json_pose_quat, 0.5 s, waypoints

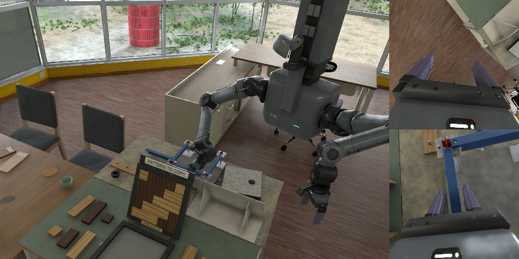R 311 -450 120, 20 -60 -77, -95 -32 0, 42. L 429 346 472, 0 0 -100, -60 -80 0, 94. Base. Camera 1409 589 1413, -62 -56 -55, -70 71 5
{"right": {"position": [0.311, -0.450, 0.120], "rotation": [0.198, 0.765, -0.549, 0.271], "gripper": 0.042}, "left": {"position": [0.429, 0.346, 0.472], "rotation": [0.000, 0.948, -0.317, 0.001], "gripper": 0.094}, "base": [0.000, 0.000, 0.000]}

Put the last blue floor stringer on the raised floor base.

{"right": {"position": [0.309, -0.471, 0.161], "rotation": [0.197, 0.765, -0.550, 0.271]}}
